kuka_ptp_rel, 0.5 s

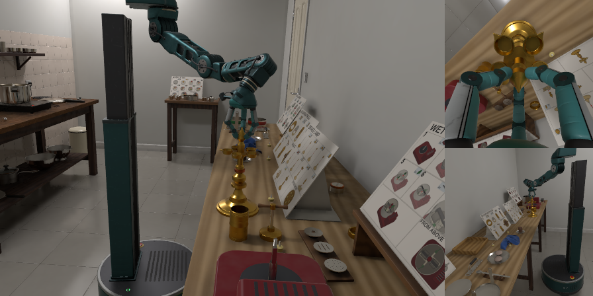R joints 51 60 41 -40 -113 -78, 377 -466 281, 0 0 -100, 96 27 0, 23, tips 0 -20 152, 17 10 151, -18 10 151. Torso joints 803. Base. Camera 194 -1569 535, 10 96 -26, 99 -10 4

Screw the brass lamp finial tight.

PTP_REL {A1 -0.70, A2 -8.15, A3 17.54, A4 -1.95, A5 8.03, A6 -24.58}
GRIP(31.3)
SET_thumb({thumb_x 0.0, thumb_y -9.0, thumb_z 2.0})
SET_index({index_x 8.4, index_y 5.3, index_z 2.6})
SET_middle({middle_x -9.9, middle_y 6.4, middle_z 3.2})
